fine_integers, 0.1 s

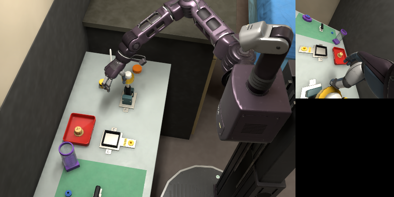R 497 -245 176, -1 -1 -100, 74 67 -1, 62, tips 26 6 105, 20 81 105, 5 81 105, -8 34 55, -18 32 50. Base. Camera 370 615 1294, -1 -58 -81, -100 -5 4
49691,-24519,17647,-12725,-28678,121,6201,2561,634,10463,2016,8106,10486,483,8084,10537,-799,3384,5545,-1829,3241,5023,0,0,0

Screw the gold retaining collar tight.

49999,-26022,17370,-10691,-29489,111,6518,1061,234,10463,2021,8111,10483,482,8153,10549,-799,3387,5556,-1820,3240,5029,12,-9,-2
